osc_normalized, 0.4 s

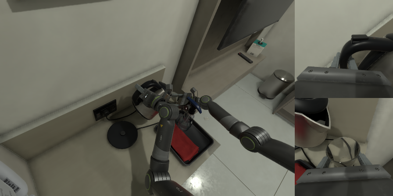R 736 142 787, 43 79 -43, 88 -48 0, 78. L 666 367 980, 84 51 -18, 26 -67 -70, 24. Camera 148 446 1531, 63 -15 -76, -10 -99 11

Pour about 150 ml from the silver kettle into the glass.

[0.000, 0.000, 0.000, 0.000, 0.000, 0.000, -0.35, 0.036, -0.090, 0.048, 0.163, 0.076, 0.008, 1.00]
